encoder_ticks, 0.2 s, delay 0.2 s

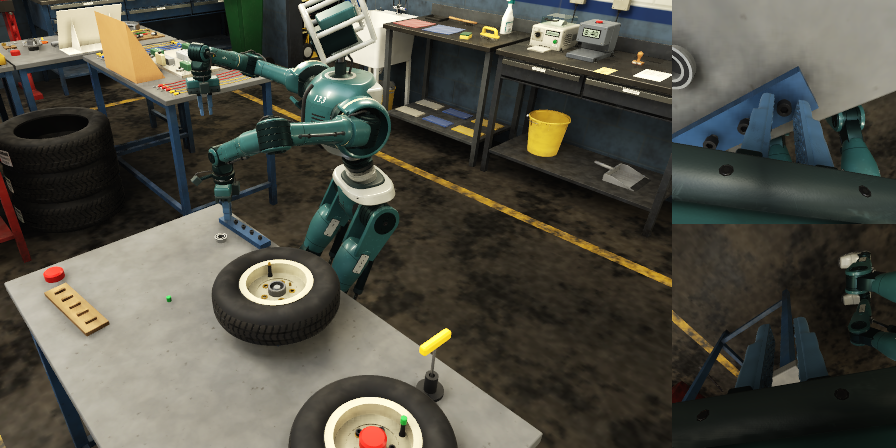R joints 94 64 -72 106 -82 110 135, 419 -322 243, 0 1 -100, -100 3 0, 20. L joints 103 19 -122 97 -80 61 -128, 445 71 35, 0 0 -100, -33 -94 0, 19. Torso joints 411. Base. Camera 680 1579 922, -32 -79 -53, -93 37 1
3117,2780,1234,3250,1117,3301,3581,20,3222,2269,656,3155,1139,2746,593,19,411,0,0,2048

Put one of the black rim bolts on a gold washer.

3117,2780,1234,3250,1117,3301,3581,20,3224,2270,658,3155,1141,2749,592,0,411,0,0,2048
